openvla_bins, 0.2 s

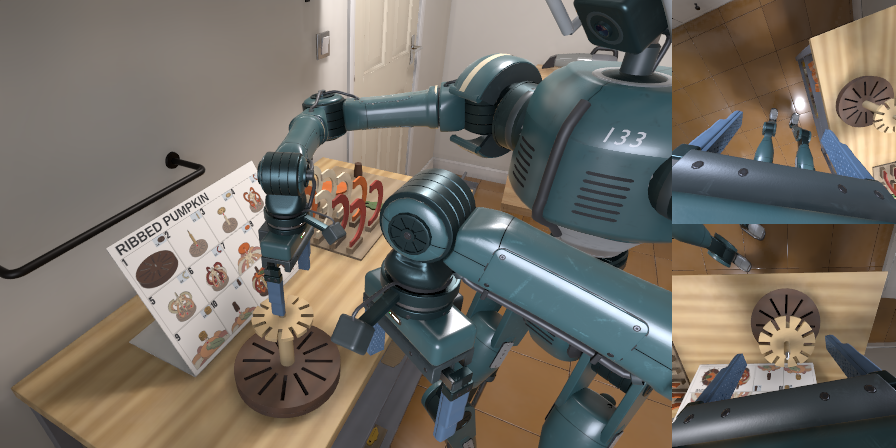R -75 103 741, 0 84 54, -28 52 -81, 110. L 76 167 463, 1 84 54, -49 -47 73, 110. Base. Camera 719, -1 -84 -54

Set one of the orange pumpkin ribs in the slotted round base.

128 122 127 128 130 129 162 128 128 128 128 128 128 255 128 128 128
